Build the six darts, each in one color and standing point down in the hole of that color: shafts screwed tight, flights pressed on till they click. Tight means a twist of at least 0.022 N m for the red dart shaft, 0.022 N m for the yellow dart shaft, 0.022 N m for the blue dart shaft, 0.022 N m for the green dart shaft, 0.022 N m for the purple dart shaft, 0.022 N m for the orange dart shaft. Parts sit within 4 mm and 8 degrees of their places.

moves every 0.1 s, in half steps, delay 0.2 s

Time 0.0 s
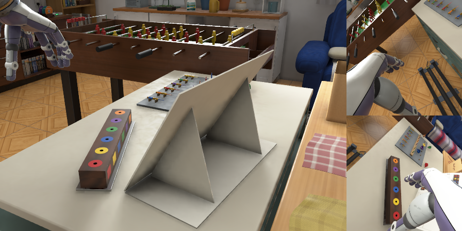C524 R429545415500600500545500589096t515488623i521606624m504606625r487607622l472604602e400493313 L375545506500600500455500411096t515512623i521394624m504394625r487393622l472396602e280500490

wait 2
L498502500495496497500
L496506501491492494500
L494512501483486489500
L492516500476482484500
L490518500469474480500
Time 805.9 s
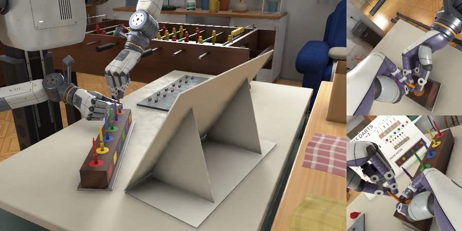C524 R457594485594527519519501402000t515536624i516553625m507545563r490543556l478542551e327593485 L458585485501600500567499574000t512456623i517447625m506455563r490457556l478458551e493473550

hold
hold
Lt504496499i501507498m500501502r500500501l500501501
Lt503504500i500500499m500502504r500501504l501501503
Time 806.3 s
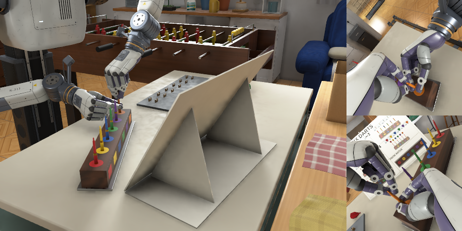C524 R457594485594527519519501402000t515536624i516553625m507545563r490543556l478542551e327593485 L458585485501600500570499572000t512456623i517447625m506455563r490457556l478458551e493473549

Lt503510501i499494500m500503508r500502508l501502507
Lt502512502i499493501m500501508r500502506l501501505
L498500500t502511502i499493501m500500506l500501503
L500500500500498500500t500504501i499495501m500499504r500500502l500500502
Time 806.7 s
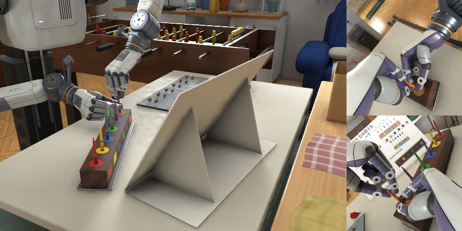C524 R457594485594527519519501402000t516536624i516553625m507545563r490543556l478542551e327593485 L458585485501600500570499572000t515461623i516444625m507458569r490459561l479460555e493473549

L500500498500476500500i500499500r500500502
L500500498500448500500
Rt500510496i501492497 L498498500498430500500t500499500r500500502l500500502
Rt500509497i501493498 L500498502498430500500i500501500e507502513
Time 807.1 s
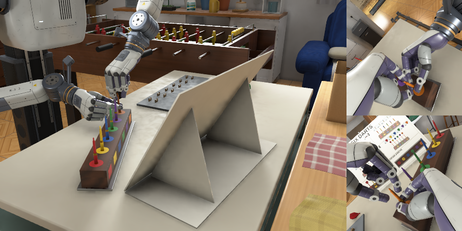C524 R457594485594527519519500402000t516537624i516554625m507545563r490543556l478542551e327593485 L458585485501600500561499579006t515468624i515438626m507457574r490460564l478460558e493473549

Rt500510496i501492497 L500500502500450500500
Rt500509497i501493497
Rt500504498i501495498 L500500498
Rt500506498i501494498m500500502r500500501l501500501 L502500500500500500500
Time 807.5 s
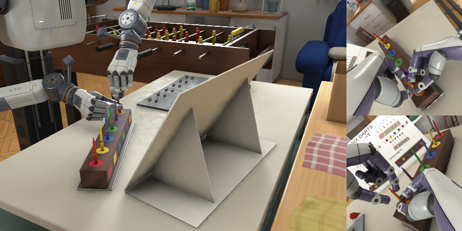C524 R457594485594527519519500402000t516538624i516554626m507545563r490543556l478542551e327593485 L458585485500600500525500597004t515467624i516439626m507457574r490460566l478461560e494473552

Rt500506498i501495498l500500501
Rt500503499i500498499m500500501
Rt500499500i500501500m500500499r500500499l500500499
Rt500497500i500503500l500500499
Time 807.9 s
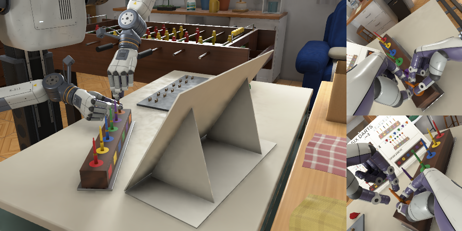C524 R457594485594527519519500402000t516537624i516554625m507544564r490543557l478542552e327593485 L459585485500600500524500597004t515467624i516439626m507457574r490460566l478461560e494473552

Rt500496500i499505500
Rt500494500i499508500m500499503r500498502l501498502
Ri499506500m500500504r500497504l500499503
Rt500498500m500498506r500498506l501497504
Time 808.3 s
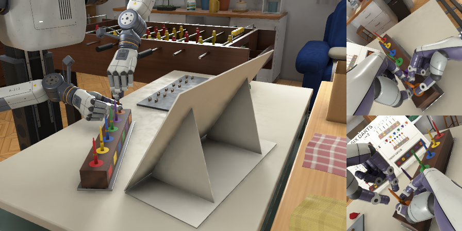C524 R457594484594527519519500402003t516534624i516558625m507544563r490543556l478542551e327593485 L458585485500600500524500597004t515467624i516439626m507457574r490460566l478461560e494473552

Rm499500506l501499505
Rm499500505r500500503l501500503
Rm499501504r500500502l500500503
Rm500500502r500500502l500500502
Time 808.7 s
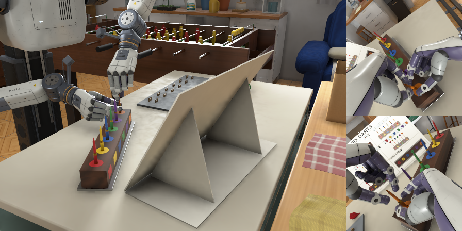C524 R457594485594527519519500402008t516530624i515563625m506543570r490540562l479539556e327593485 L459585485500600500524500597004t515467624i516439626m507457574r490460566l478461560e494473552

Rm500500502r500500502
Rr500500502l501500502
Rr500500502
R498500500m500500501
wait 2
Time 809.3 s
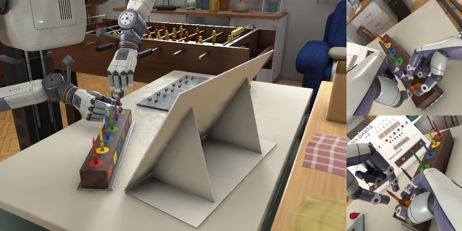C524 R457594485594527519519500402008t516531624i515563625m506543574r490540565l479539560e327593485 L459585485500600500524500597004t515467624i516439626m507457574r490460566l478461560e494473552

hold
Rt499503500i500495500
hold
hold
Rt500503501i501495500
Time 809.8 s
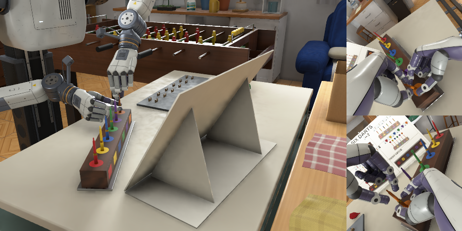C524 R457594485594527519519500402006t515532624i515561626m506543574r490540566l479539560e327592485 L459585485500600500524500597004t515467624i516439626m507457574r490460566l478461560e494473552

Ri500495500
Rt500503500i500495500
Rt500506500i501494500
Rt501504499i501497499
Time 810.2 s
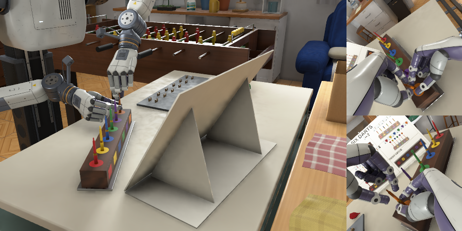C524 R457594485594527519519500402000t515534625i516556626m506543574r490540566l479539560e327592485 L459585485500600500524500597004t515467624i516439626m507457574r490460566l478461560e494473552

Rt501508497i501493497m500500498r500501498l500500498
Rt501511496i502490496m500500497r500500497l500500497
Rl501500497
Ri502489496m500500497r500500497l501500497
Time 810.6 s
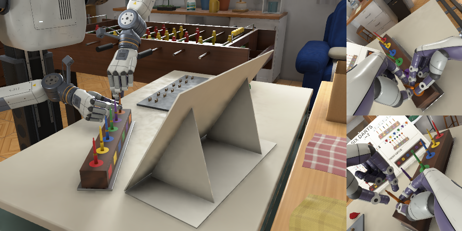C524 R457594485594527519519500402000t515536624i516555626m506543573r490540565l479539559e327592485 L459585485500600500524500597004t515467624i516439626m507457574r490460566l478461560e494473552

Rm500500497r500500497
Rm500500497l500500497
Rm500500497r500500497
hold
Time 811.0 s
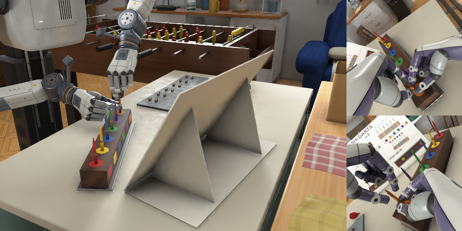C524 R457594485594527519519500402000t515536624i517554626m506543569r490540561l479539556e327592485 L459585485500600500524500597004t515467624i516439626m507457574r490460566l478461560e494473552

Rm500500497r500501497l500501498
Rt502512496i502488495m500500497 Lt500495500i501506500
Rm500500497r500501498l500501498
Lt500495500i501507500
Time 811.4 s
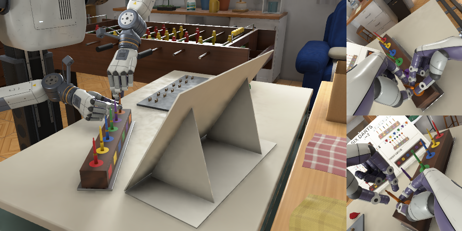C524 R457594485594527519519500402000t515536624i517554626m506544566r490540558l479540553e327592485 L459585485500600500524500597004t515467624i516439626m507457574r490460566l478461560e494473552

Rm500501498r500501499l500501499 Lt500495500i501506499
Lt500498499i500504499
Lt501493497i501507497m500500498r500500499l501500499
Rr499501499l500501499 Lt501489495i501511495m500500497r500500497l501500497
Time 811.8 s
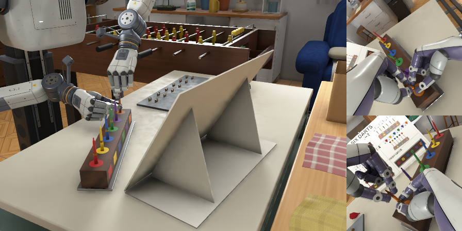C524 R457594485594527519519500402000t515536624i517554625m506544564r490541557l478541552e327592485 L459585485500600500524500597000t515463625i517446626m507457574r490460566l478461560e494473552

Lt501488496
L500500500500516500500i502511496m500500497r500500497
L498500498500552500500m500500497r500500497l500500498
L498500498500586500500m500500497l500500498
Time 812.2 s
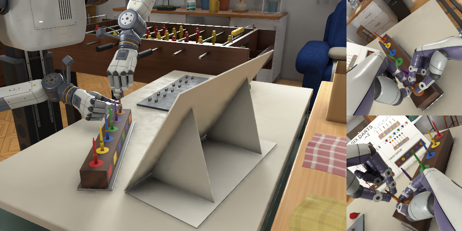C524 R457594485594527519519500402000t516536624i517554625m506545563r490542556l478542551e327592485 L458585485500600500525500597000t515462624i516447625m507457571r490460563l479460557e494473552

L498500498500602500500m500500497r500500497l501499498
L498500500500604500500m500500497r500500497l501499498e513538483
L498500500500606502500e528568488
L500500502502604500500m500500497r499499497l500500498e532586489
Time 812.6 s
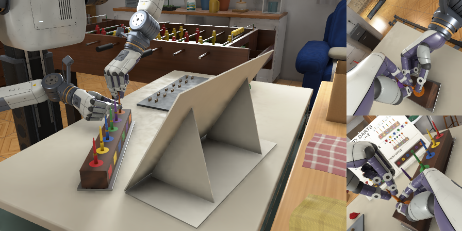C524 R457594485594527518519500402000t516536624i517554625m506545563r490542556l478542551e327592485 L458585485500600499575500566000t516462624i517446625m507456568r491460560l479460555e493474550

L502502502502604500500e519586474
L500500502502604500500m500499497l500500498e509588463
L498500500502604500500e502596461
L498500500500602500500e486574450
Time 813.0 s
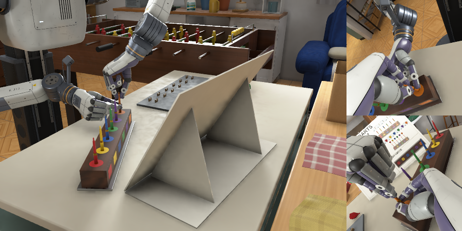C524 R457594485594528518519500402000t516536624i517554625m506545563r490542556l478542551e327593485 L458585485500600500600500497000t517462624i517447625m507456565r490459557l479460552e499489547

L500500498500604500500t499490497m500499499r500498499l500499499
L495500497502604500500
L493500497502604500500t500491497i501508497
L494500499500588500500
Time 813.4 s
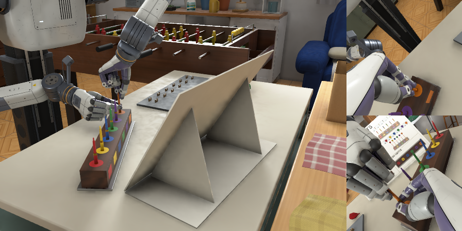C524 R457594484594528518519500402000t516537624i517554625m506545563r490542556l478542551e326592485 L459585486500600499578499437000t516459623i517450624m507455563r490459557l479459551e496503537

L496500501500550500500
hold
hold
L494500499
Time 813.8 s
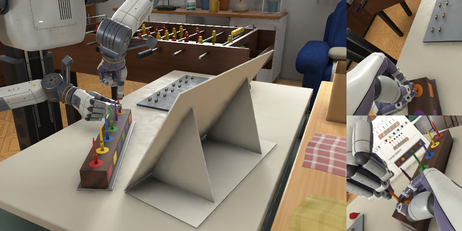C524 R456594485594527519519500402000t516537624i517554625m506545563r490542556l478542551e326592485 L459585486501600500530500404000t516459624i517450625m507455562r490457556l478458551e489503528

Rt501507498i501493498 Lt500491497m500500501
Rt500501500i500499500 Lt499499499i500500499m500502503r500501502l501501503
Rt500498500i500502500 Lt499508500i499490500m500502508r500502507
Rt500496500i500503500 Lt498512501i498485501r500502506l501502507
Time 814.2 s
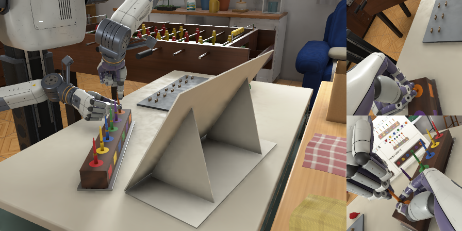C524 R456594485594527519519500402000t516536624i517555626m506545563r490542556l478542551e326592485 L459585486501600500529500404000t517459624i517450625m507455563r490457556l478458551e489503527

Rt500494500i499507500m500500502r500499501l500499501 Lt498513501l500501504
Rt500494500i499507500m500498504r500497503 Lt499508501m500500502r500500502
Rt500498500m500499507r500498506l501498505 Lt500503500m500500502r500500502l500500502
Ri499502500m500500504l501499504 L500500500r500500502
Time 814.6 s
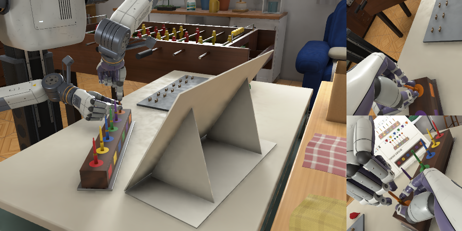C524 R457594485594527519519500402005t515532624i516559626m506545564r490542556l478541551e327592485 L458585486501600500529500404009t515470624i515437625m507457570r490459562l479460557e489503527

Rm500500503l501499506 Lt500499500m499500502r500500502
Rm500500502r500500502 Lm499500502r500500502l500500501
Rr500500502l500499504
Rm500500502r500500502l500500502
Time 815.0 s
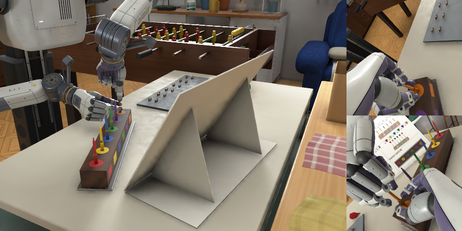C524 R457594485594527519519500402008t516531624i515563626m506543569r490540562l479540557e327592485 L458585486500600500529500404011t515472624i515435625m506457573r490459565l479461559e489503527

R498500500m500500502r500500502 L500498500
R494498499m500500502r500500502 L500490500
R485496497m500500502 L500480500
R476492495m500500502 L500470500
R473492495 L498466500
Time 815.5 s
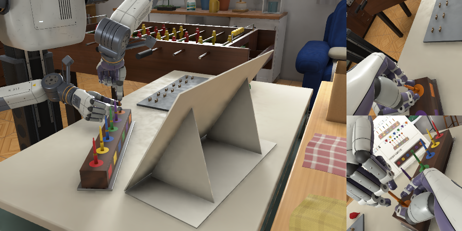C524 R456594485594527519519500402008t516531624i515563626m507543572r490540565l478539559e326592485 L458584486500600500529500404010t515471624i515435625m506457574r490460566l478461559e489503527

R477494497 L498472500
R487494497 L500482500
R495498497 L502492500
hold
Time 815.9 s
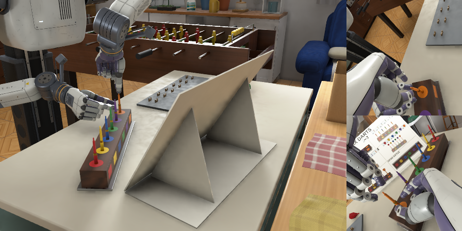C524 R451593484594527519519500402008t516531624i515563626m507543574r490540566l478539559e321590484 L458578486501600500529500404010t515471624i515435625m506457574r490460566l478461559e489499529

hold
hold
R498490502 L500490500
R498478500 L500478500
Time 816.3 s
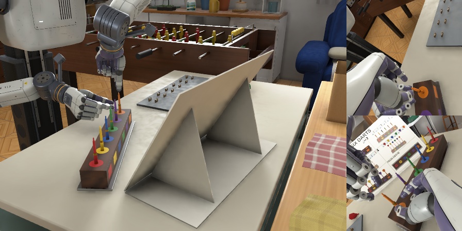C524 R451592483594527519519500402008t516531624i515563626m507543574r490540566l478539559e320590483 L458577486500600500529500404010t515471624i515435625m506457574r490460566l478461559e489498529

R500464500e507502486 L500464500
R500456500e513504483 L500456500
R500462500 L500462500
R500474500 L500474500
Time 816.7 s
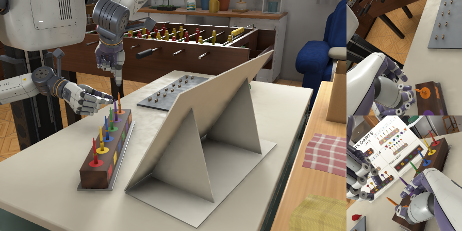C524 R450587483594527519519500402008t515531624i515563626m507543574r490540566l478539559e321590482 L458572486500600500529500404010t515471624i515435625m506457574r490460566l478461559e489496530

hold
R502496500 L500496500
hold
hold
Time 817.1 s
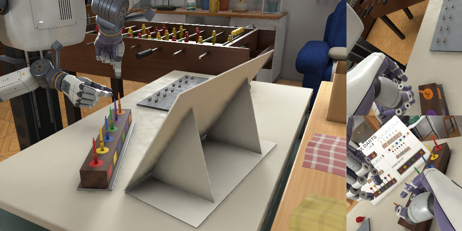C524 R450582483594527519519500402008t516531624i515563626m507543574r490540566l478539559e323590481 L458567486500600500529500404010t515471624i515435625m506457574r490460566l478461559e489493531

R500498500
R500490500e500488498 L500490500e498488498
R500474500e500472498 L500474500e498472498
R500458500e500460500 L500458500e498458500
R498448502e502458500 L500448500e500452500
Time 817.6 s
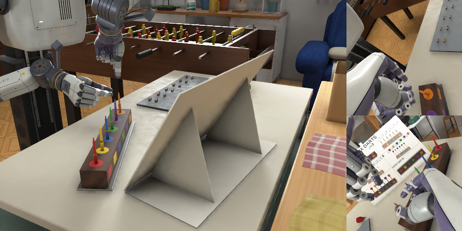C524 R451582483594527519519501402008t516531624i515563626m507543574r490540566l478539559e323590481 L458566486500600500529500404010t515471624i515435625m506457574r490460566l478461559e489492531

R500448500e502458500 L500448500e500452502
R500454500e502458500 L500454500e500456500
R500458500e500458500 L500458500e500458500
R500466500e498458500 L500466500e500462498
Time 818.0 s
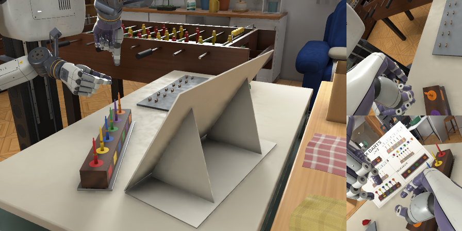C524 R450572484594527519519500402008t516531624i515563626m507543574r490540566l478539559e323581481 L458556486501600500529500404010t515471624i515435625m506457574r490460566l478461559e489483531

R500480500e496466501 L500480500e500474498
Re496484501
hold
hold
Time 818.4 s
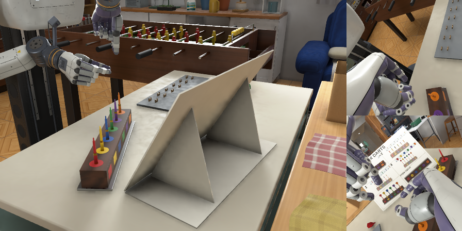C524 R450565483594527519519500402007t516531624i515563626m507543574r490540566l478539559e323573481 L458549486500600500529500404010t515471624i515435625m506457574r490460566l478461559e489475531

hold
hold
B499504492
L500500500 B497511476
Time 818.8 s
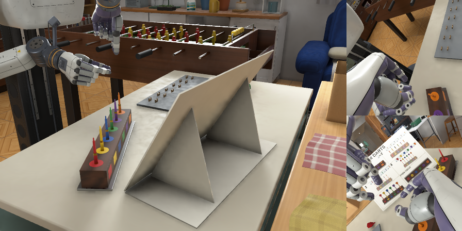C524 R450565483594527519519500402007t516531624i515563626m507543574r490540566l478539559e323573481 L458549486500600500529500404010t515471624i515435625m506457574r490460566l478461559e489475530

B496520457
B494526445
B492527443
B492524449
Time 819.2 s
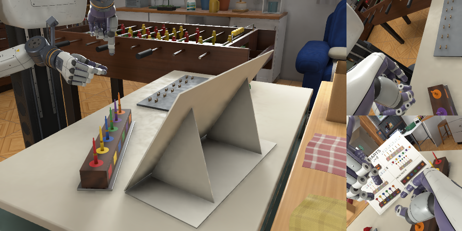C524 R447565482596527511511501401007t516531624i515563626m507543574r490540566l478539559e320573488 L455549484501600500521500402010t515471624i515435625m506457574r490460566l478461559e489475527

B494517463
B497507483
hold
hold
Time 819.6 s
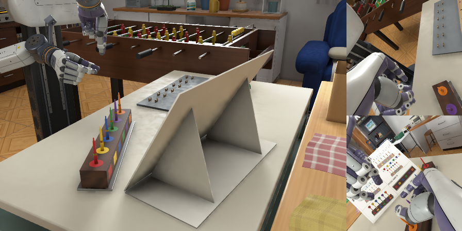C524 R441565483596527498498500400007t516531624i515563626m507543574r490540566l478539559e316573506 L449549484500600500508500400010t515471624i515435625m506457574r490460566l478461559e489475521

hold
hold
hold
hold
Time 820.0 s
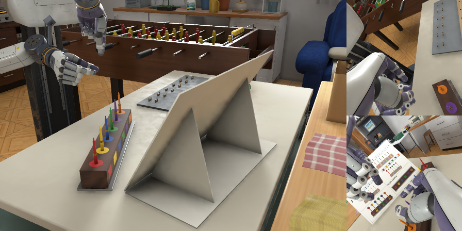C524 R441565482596527498498501400007t516531624i515563626m507543574r490540566l478539559e316573507 L449550483500600500509500400010t515471624i515435625m506457574r490459566l478461559e489475520

hold
R502512498500496500500 L507504507500496498500t500506500i500494500
R504524499500492500500 L516508519499492496500t500512500i500489500
R510546498500486500500 L532514538497486495500t500511500
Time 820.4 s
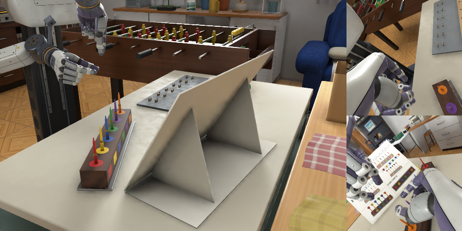C524 R441565483596527498498500400007t516531624i515563626m507543574r490540566l478539559e316573507 L449550483500600500509500400010t515471624i515435625m506457574r490460566l478461559e489475520

R513564495500482500500e488490472 L546520554496480493500
R513574495500480500500e489490468 L558524566496474491500
R513574495498478500500 L566528574496472489500
R509558496500482500500 L570530580496470489500
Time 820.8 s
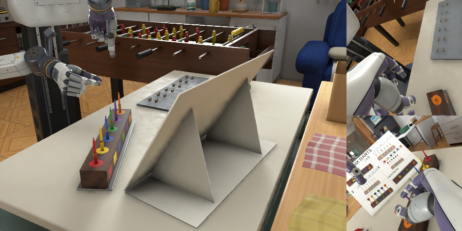C524 R443575482596527509509500400007t516531624i515563626m507543574r490540566l478539559e314571503 L456553492505600498520497402027t515482624i515424626m506457574r490460566l478461559e495474527

R505538497500488502500 L570530582496468489500
R502516500 L569530578496468489500
L569530578498470488500e541494579
L567530578500470488500e543508587
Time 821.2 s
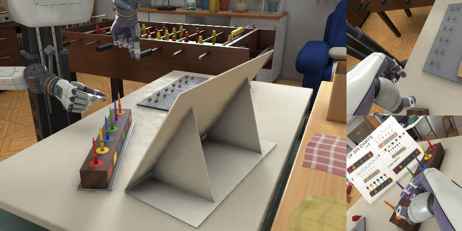C524 R445586482594528519520500402007t515531624i515563626m507543574r490540566l478539559e313570499 L471559508515599497541491409028t515483624i515424625m506457574r490459566l478461559e508473543

L567528576499470486500e549540600
L567530578499470486500e547556609
L571532577500470488500e534552607
L569532578501470487500e524544605
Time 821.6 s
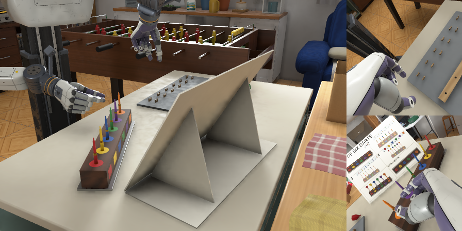C524 R445586482594528519520501402007t515531624i515563626m507543574r490540566l478539559e313570499 L485565524524597499558485420028t515483624i515424625m506457574r490459566l478461559e518476561

L567530576501470485500e516544607
Re500502502 L569530576501470485500e507536603
L569530576501470487500e498534597
L569530576503470487500e493536593
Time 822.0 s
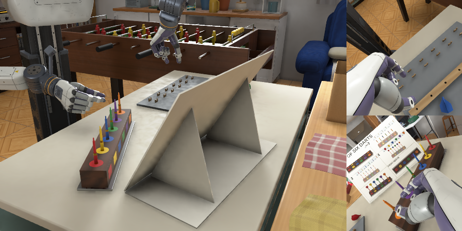C524 R445586482594528519520500402007t515531624i515563626m507543574r490540566l478539559e313570499 L500572540532594506573479435028t515483624i515424625m506457574r490459566l478461559e523486584

L569530576505470487500e490524580
L569532576505470487500e487516566
L571532575505470487500e485522566
L569530576505470487500e484522562
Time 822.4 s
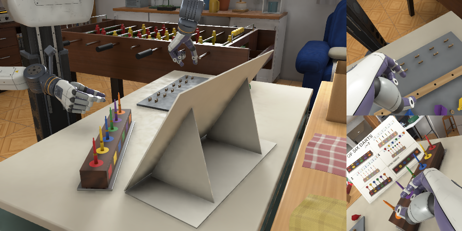C524 R445586482594528519520501402007t515531624i515563626m507543574r490540566l478539559e313570499 L515578557538591516583474451028t515483624i515424625m506457574r490459566l478461559e522493603

L571530577505468487500e482514551
L570530573506470489500e484508540
L571532575508470488500
L570532573508470488500
